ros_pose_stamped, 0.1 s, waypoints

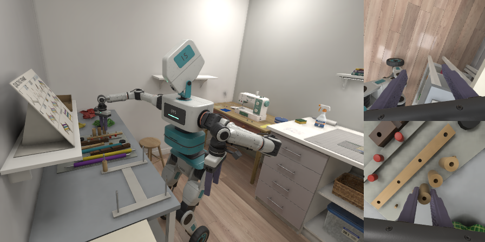R 341 -664 55, 0 0 -100, 46 -89 0, 25. L 300 451 174, 0 0 -100, 97 26 0, 80. Base. Camera 858 813 709, -65 -67 -35, -74 67 7
right_pose: {position: {x: 0.3414, y: -0.6639, z: 0.0549}, orientation: {x: -0.972, y: -0.236, z: -0.001, w: 0.000}}
right_gripper: {position: 0.0251}
left_pose: {position: {x: 0.3005, y: 0.4506, z: 0.1741}, orientation: {x: -0.610, y: -0.792, z: 0.001, w: 0.001}}
left_gripper: {position: 0.0805}
base: {forward: 0.0000, left: 0.0000, turn_left: 0.000}

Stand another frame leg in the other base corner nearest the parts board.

right_pose: {position: {x: 0.3405, y: -0.6627, z: 0.0679}, orientation: {x: -0.971, y: -0.237, z: -0.001, w: 0.002}}
right_gripper: {position: 0.0159}
left_pose: {position: {x: 0.3013, y: 0.4508, z: 0.1747}, orientation: {x: -0.610, y: -0.792, z: 0.001, w: 0.001}}
